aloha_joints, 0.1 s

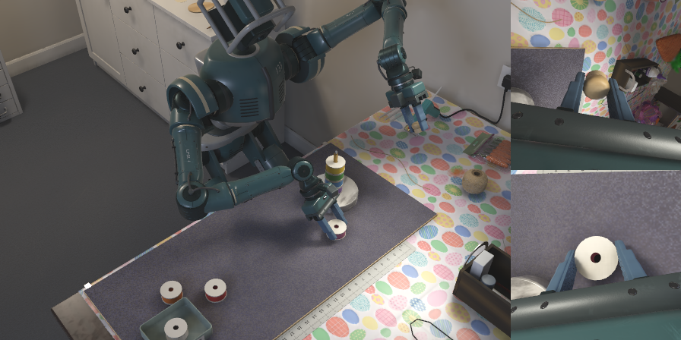R joints 71 36 -78 110 -135 74 58, 532 -80 33, 58 18 -80, 29 -96 0, 54. L joints 140 47 -125 109 -89 62 148, 534 220 241, 61 -2 -79, 79 -2 61, 32. Torso joints 244. Base. Camera 1290 -956 1306, -58 45 -67, 64 77 -3
[2.441, 0.821, -2.183, 1.902, -1.559, 1.075, 2.576, 0.29, 1.231, 0.624, -1.360, 1.916, -2.361, 1.297, 1.007, 0.49, 0.244, 0.000, 0.000, 0.000]

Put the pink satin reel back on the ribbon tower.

[2.442, 0.821, -2.183, 1.903, -1.559, 1.076, 2.576, 0.19, 1.249, 0.624, -1.347, 1.923, -2.339, 1.317, 1.002, 0.44, 0.244, 0.000, 0.000, 0.000]
